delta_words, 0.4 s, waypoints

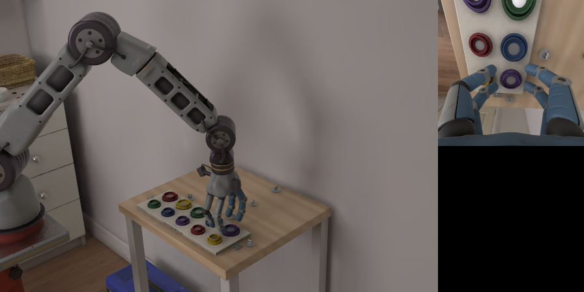R -18 793 1278, 1 100 1, 66 -1 75, 48, tips 18 -32 146, 18 32 146, -18 32 146, -18 -32 146. Base. Camera 1634, -2 41 91, 100 5 0

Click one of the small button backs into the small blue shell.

R right 6 up 21 away 37 close 17t500510500i500490500m500490500r500510500 B500500500
